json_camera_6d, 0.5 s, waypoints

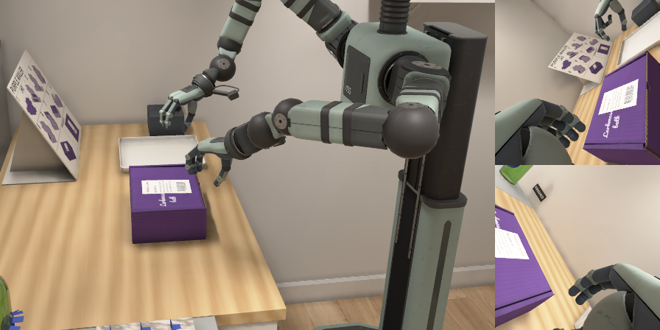R -185 -100 1664, -31 93 18, -75 -12 -65, 39, tips 12 13 104, 20 66 106, 5 65 105, -8 34 55. L -84 20 1358, -29 80 53, 77 52 -36, 41, tips 12 -12 104, 18 -66 105, 3 -65 105, -11 -65 102. Base. Camera 1530, 3 -92 -39
{"right": {"position": [-0.185, -0.100, 1.664], "rotation": [0.584, 0.334, -0.740, -0.751, -0.123, -0.649], "gripper": 0.039, "thumb": [0.012, 0.013, 0.104], "index": [0.020, 0.066, 0.106], "middle": [0.005, 0.065, 0.105], "ring": [-0.008, 0.034, 0.055]}, "left": {"position": [-0.084, 0.020, 1.358], "rotation": [0.567, -0.303, 0.766, 0.771, 0.522, -0.364], "gripper": 0.041, "thumb": [0.012, -0.012, 0.104], "index": [0.018, -0.066, 0.105], "middle": [0.003, -0.065, 0.105], "ring": [-0.011, -0.065, 0.102]}, "base": [0.000, 0.000, 0.000]}

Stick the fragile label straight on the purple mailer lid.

{"right": {"position": [-0.187, -0.099, 1.665], "rotation": [0.584, 0.332, -0.741, -0.752, -0.123, -0.648], "gripper": 0.040, "thumb": [0.013, 0.013, 0.104], "index": [0.020, 0.066, 0.105], "middle": [0.005, 0.065, 0.105], "ring": [-0.008, 0.034, 0.055]}, "left": {"position": [-0.086, 0.020, 1.358], "rotation": [0.567, -0.304, 0.765, 0.772, 0.519, -0.367], "gripper": 0.040, "thumb": [0.012, -0.012, 0.104], "index": [0.018, -0.066, 0.105], "middle": [0.003, -0.066, 0.105], "ring": [-0.011, -0.066, 0.102]}, "base": [0.000, 0.000, 0.000]}
